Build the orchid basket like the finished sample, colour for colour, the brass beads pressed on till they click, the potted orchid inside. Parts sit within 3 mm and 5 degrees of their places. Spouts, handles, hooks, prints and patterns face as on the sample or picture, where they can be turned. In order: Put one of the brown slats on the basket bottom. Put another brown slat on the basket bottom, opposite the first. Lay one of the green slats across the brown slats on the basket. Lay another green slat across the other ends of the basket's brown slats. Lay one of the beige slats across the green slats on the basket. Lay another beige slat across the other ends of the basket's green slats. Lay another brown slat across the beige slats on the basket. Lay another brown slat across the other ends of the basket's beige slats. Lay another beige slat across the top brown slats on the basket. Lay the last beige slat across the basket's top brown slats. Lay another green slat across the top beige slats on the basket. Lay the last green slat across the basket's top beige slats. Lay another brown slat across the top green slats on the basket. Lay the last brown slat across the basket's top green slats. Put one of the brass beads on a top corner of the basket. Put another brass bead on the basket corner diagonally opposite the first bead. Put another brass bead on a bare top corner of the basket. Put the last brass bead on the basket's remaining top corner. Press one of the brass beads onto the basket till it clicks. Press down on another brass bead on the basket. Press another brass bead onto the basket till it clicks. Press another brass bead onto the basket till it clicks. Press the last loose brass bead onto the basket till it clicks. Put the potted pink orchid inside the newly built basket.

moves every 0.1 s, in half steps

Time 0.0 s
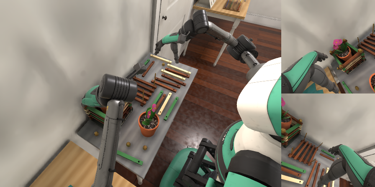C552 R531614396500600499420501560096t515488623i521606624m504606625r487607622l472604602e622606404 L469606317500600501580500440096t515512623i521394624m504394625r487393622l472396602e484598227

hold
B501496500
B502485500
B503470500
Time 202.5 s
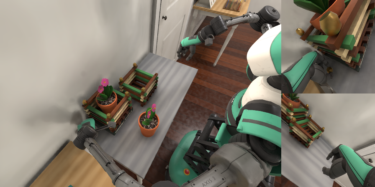C552 R559628413501600500409501540015t515526624i515568626m506543574r490540566l478539560e659588441 L442669322500600501544501410007t515470624i516440625m506456565r491459557l479460553e514602248

L502428499
L500410500m500499498r499499499l500499499
L501394502
L505390502
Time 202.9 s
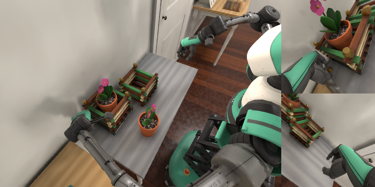C552 R559628413501600500409501540015t515526624i515568626m506543574r490540566l478539560e659588441 L443652322499600501544501410007t515470624i516440625m506455563r490459557l478459552e515599246

L516392506r500498499l500499499e505472496
L532398513e508472492
L553412521
L575440529
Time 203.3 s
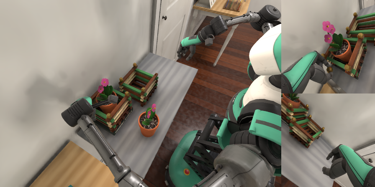C552 R559628413501600500409501540015t515526624i515568626m506543574r490540566l478539560e659587441 L451630326499600501544501410007t515470624i516440625m506455563r490457556l478458551e517594244

L590464538
L598482541
L602496541
L604502540
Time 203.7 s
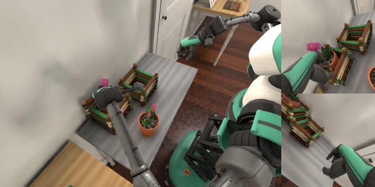C552 R559628413501600500409501540015t515526624i515568626m506543574r490540566l478539560e659587441 L469627333499600500544501410007t515470624i516440625m506455563r490457556l478458551e520594239

L603504543
Re499500498 L602504546e499490503
L598504552e494482516
L592502558e486476528
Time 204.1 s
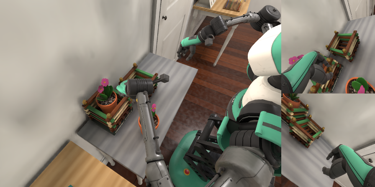C552 R559628413501600500409501540015t515526624i515568626m506543574r490540566l478539560e659588441 L492628345499600500544501410007t515470624i516440625m506455563r490457556l478458551e520593240

L584504569e478470544
L575502579e473460564
L566504587
L555506594
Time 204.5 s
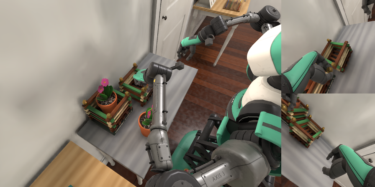C552 R559628413501600500409501540015t515526624i515568626m506543574r490540566l478539560e659588441 L507629362499600500544500410007t515470624i516440625m506455563r490457556l478458551e514585253

L546506598
L541506600e486464606
L537506602e494468609
L535508602e501476610
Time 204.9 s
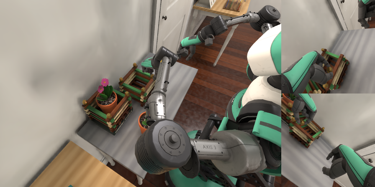C552 R559628413501600500409501540015t515526624i515568626m506543574r490540566l478539560e659588441 L514630381500600500544500410007t515470624i516440625m506455563r490457556l478458551e510578275

L531514589
L525516570
L516518548
L509518527
